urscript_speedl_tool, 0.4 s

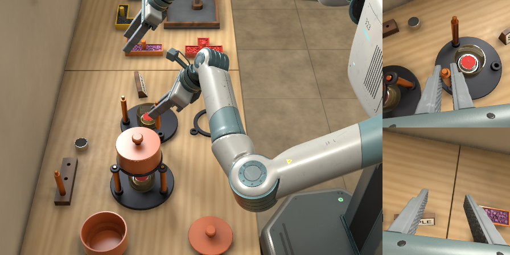R -195 981 1284, -58 82 -3, -5 0 100, 64. L -95 1000 990, -58 80 16, 27 1 96, 15. Base. Camera 1122, 1 73 68, 100 -1 0

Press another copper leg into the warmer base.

speedl(in_tool([0.000, 0.000, 0.000, 0.00, 0.00, 0.00]), a=5) # right
rq_move(127) # right
speedl(in_tool([-0.013, 0.002, 0.014, -0.02, -0.01, 0.00]), a=5) # left
rq_move(255) # left
set_base([0.000, 0.000, 0.000])
